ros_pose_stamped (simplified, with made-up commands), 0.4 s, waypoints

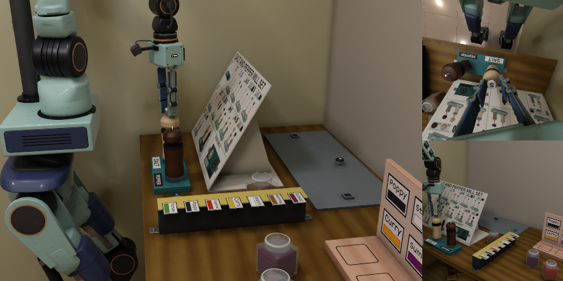R 299 43 187, 0 -1 -100, -42 91 -1, 33. Base. Camera 235 -1287 599, 13 92 -36, 99 -14 -1
pose: {position: {x: 0.2987, y: 0.0427, z: 0.1866}, orientation: {x: 0.217, y: -0.976, z: 0.007, w: 0.003}}
gripper: {position: 0.0333}
base: {forward: 0.0000, left: 0.0000, turn_left: 0.000}

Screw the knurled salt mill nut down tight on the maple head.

pose: {position: {x: 0.2988, y: 0.0427, z: 0.1867}, orientation: {x: 0.473, y: -0.881, z: 0.004, w: 0.007}}
